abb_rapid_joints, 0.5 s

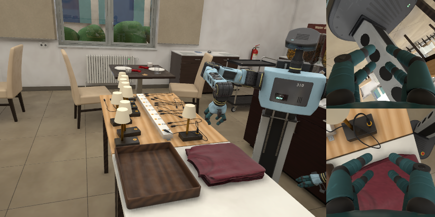R joints 109 55 -111 87 104 -111 -84, 430 -359 989, -41 -16 -90, -40 92 2, 27, tips 19 -22 131, 19 22 131, -19 22 131, -19 -22 131. L joints -6 33 -97 33 7 51 -146, -26 224 477, -10 -77 -63, 66 -53 53, 17, tips 19 17 131, 19 -17 131, -19 -16 131, -19 17 131. Torso joints 671. Base. Camera 1579 -200 1465, -87 -34 -36, -38 92 7
T_ROB_R: MoveAbsJ [108.7,55.5,-110.8,87.0,104.4,-111.5,-84.0], vmax, fine, tool0;
T_ROB_R: g_MoveTo 27.4;
T_ROB_R: Set_thumb [18.6,-21.7,130.9];
T_ROB_R: Set_index [18.6,21.9,131.1];
T_ROB_R: Set_middle [-18.6,22.0,131.3];
T_ROB_R: Set_ring [-18.6,-22.0,131.2];
T_ROB_L: MoveAbsJ [-5.6,33.1,-97.4,32.9,6.8,50.6,-146.0], vmax, fine, tool0;
T_ROB_L: g_MoveTo 17.2;
T_ROB_L: Set_thumb [18.6,16.8,131.2];
T_ROB_L: Set_index [18.6,-16.6,131.1];
T_ROB_L: Set_middle [-18.6,-16.4,131.0];
T_ROB_L: Set_ring [-18.6,16.7,131.1];
Set_torso [670.9];
Set_base [0.0,0.0,0.0];

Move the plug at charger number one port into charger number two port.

T_ROB_R: MoveAbsJ [104.2,49.6,-123.8,63.0,88.3,-112.6,-120.0], vmax, fine, tool0;
T_ROB_R: Set_index [18.6,21.6,131.3];
T_ROB_R: Set_middle [-18.6,21.4,131.3];
T_ROB_R: Set_ring [-18.6,-22.5,131.2];
T_ROB_L: MoveAbsJ [-5.6,33.2,-97.4,33.1,6.8,50.4,-146.0], vmax, fine, tool0;
T_ROB_L: g_MoveTo 17.6;
T_ROB_L: Set_thumb [18.6,16.4,130.7];
T_ROB_L: Set_index [18.6,-17.2,130.6];
T_ROB_L: Set_middle [-18.6,-16.8,131.1];
T_ROB_L: Set_ring [-18.6,16.5,131.1];
Set_base [-0.1,0.1,0.0];
